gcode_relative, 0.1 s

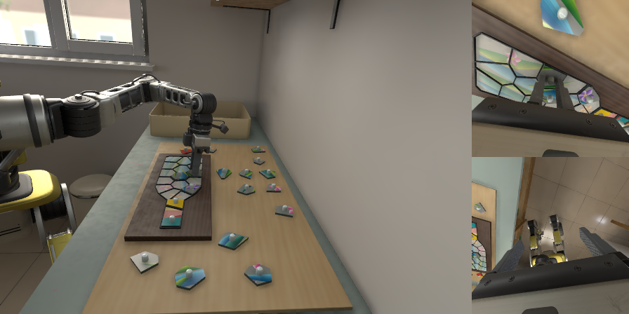R 320 -118 331, 0 0 -100, 0 -100 0, 110. L 152 504 46, -3 -12 -99, 96 -30 0, 22. Base. Camera 848 118 431, -72 57 -39, 60 80 7

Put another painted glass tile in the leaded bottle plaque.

T2 G91 G1 X0.0 Y0.0 Z0.9 A0.0 B0.0 C0.0 S26.7
